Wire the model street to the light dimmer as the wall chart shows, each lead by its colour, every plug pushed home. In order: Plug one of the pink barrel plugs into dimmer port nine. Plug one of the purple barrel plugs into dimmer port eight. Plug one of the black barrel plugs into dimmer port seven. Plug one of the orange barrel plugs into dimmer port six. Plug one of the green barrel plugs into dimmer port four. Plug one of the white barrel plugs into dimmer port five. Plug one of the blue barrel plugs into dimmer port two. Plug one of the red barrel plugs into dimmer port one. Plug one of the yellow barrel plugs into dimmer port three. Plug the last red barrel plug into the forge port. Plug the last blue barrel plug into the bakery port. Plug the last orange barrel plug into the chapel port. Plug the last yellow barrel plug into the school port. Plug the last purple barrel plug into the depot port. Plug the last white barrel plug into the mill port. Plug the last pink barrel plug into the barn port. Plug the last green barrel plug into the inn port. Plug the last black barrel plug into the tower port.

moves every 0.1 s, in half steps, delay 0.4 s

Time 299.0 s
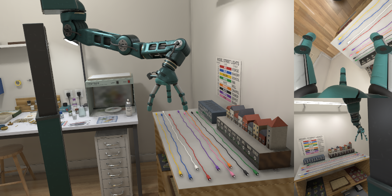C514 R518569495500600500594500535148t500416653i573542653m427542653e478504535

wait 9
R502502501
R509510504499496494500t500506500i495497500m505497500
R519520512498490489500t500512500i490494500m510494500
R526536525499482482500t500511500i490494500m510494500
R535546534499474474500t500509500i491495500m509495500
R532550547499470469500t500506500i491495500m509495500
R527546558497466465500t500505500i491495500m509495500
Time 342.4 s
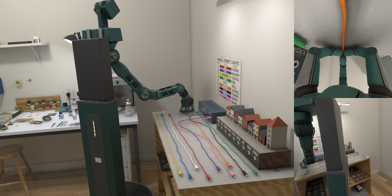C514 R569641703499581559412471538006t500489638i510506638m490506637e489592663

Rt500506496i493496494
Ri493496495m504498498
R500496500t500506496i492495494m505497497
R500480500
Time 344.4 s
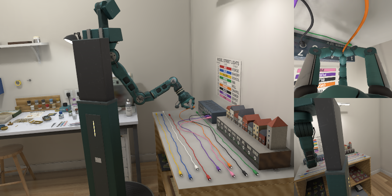C514 R575627670553578532487470594001t500490637i509505637m495503634e481598659

R537524475500526500500t500509494i488493491m507496495
R536522492500512500500i489494492m506496496
R526516499i488493491m508496495
R512506501t500510492i487492489m509495493
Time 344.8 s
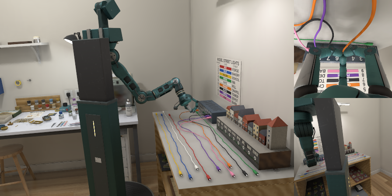C514 R579629657562578510525468592001t500490637i509505637m495503634e484596659

Rt500510493i488493490m508495494
Rt500508495i490494492m506496496
Rt500508494
hold
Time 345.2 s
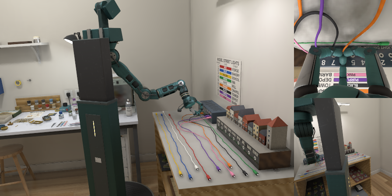C514 R586633655563578505533468589001t500490637i509505637m495503634e490592660

R502502501500498500500
R508502503500496500500
R513502502
R516500502
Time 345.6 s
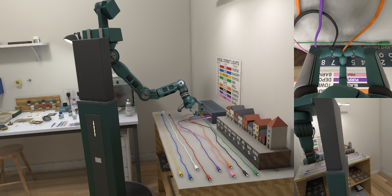C514 R586633655563578505533468589001t500490637i509505637m495503634e491592660

R516500502
R516498502
R522496501t500509493i488493490m508496494
R529494502t500510492i487493489m509495493
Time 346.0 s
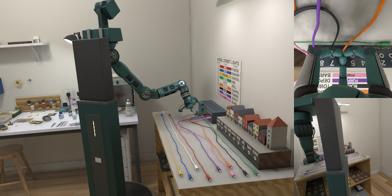C514 R588633655563578506531468590001t500490637i509505637m495503634e492591660

R529494502t500511492i486492488m510494492
R526496502
R514500501
R504500501m509495493
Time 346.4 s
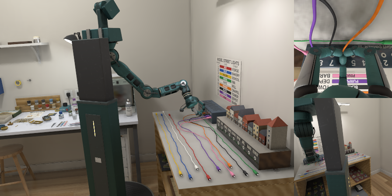C514 R589633656562578505531469590001t500490637i509505637m495503634e494588660

R497502500
R494502501
R493502500
Rt500509494i489494492m506496496
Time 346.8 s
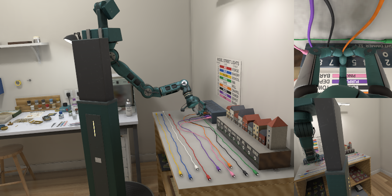C514 R591633656562578505531469590001t500490637i509505637m495503634e496587660

Ri488493490m507496494
Rt500510492i487492489m509495493
Rt500511492i486492488m510494492
Rt500510492i487493489m509495493
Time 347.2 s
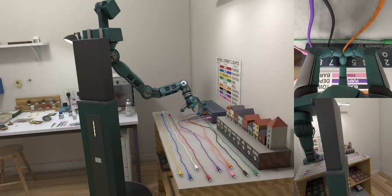C514 R591633656563577506531468590001t500490637i509505637m495503634e494589660

Rt500504495i494496493m502499497
Rt500497499i502501498m495503501
Rt500494499i504503499m492505502
Rt500494500i505503500
Rt500494501
Ri501501500
Rt500497501m498501501
R498492499
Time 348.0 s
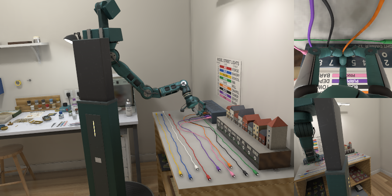C514 R590633656563578506531468590005t500489636i510506636m491505635e494589660

R493478500
R488466509502490501500t500492501i505503500m493504501
R486460525502474501500t500489500i510506500m490506500
R488466539503458502500t500486500i514508500m486508500
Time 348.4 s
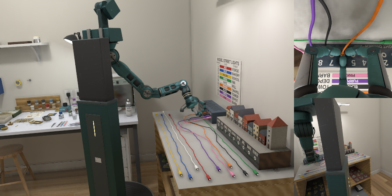C514 R590633656563578506531468590014t500484636i513508636m488507636e494589660

R491478551505448504500t500487505i516509508m485509507
R495486554506444502500t500485514i516509515m484509515
R496488555506444502500t500486514m489506513
R496488555506444502500i508505508m492505508
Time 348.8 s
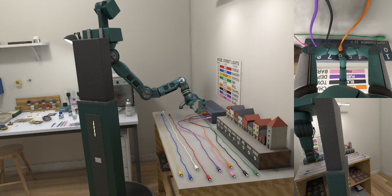C514 R588627658562578512523468592026t500477637i517510636m482510637e492590659

R497488558506442502500
R496490555506444502500
R496488552504446501500
R496490545503454502500
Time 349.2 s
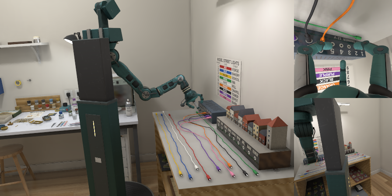C514 R586623670550578537486465592068t500458649i536521649m463521649e492591658

R498492536503464502500
R498496523502478501500
R497498510503490500500
hold
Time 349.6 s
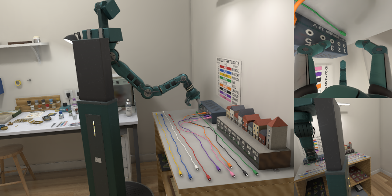C514 R584621683528577557450461577075t500454652i540523652m460523652e496587658

hold
hold
hold
R500512503
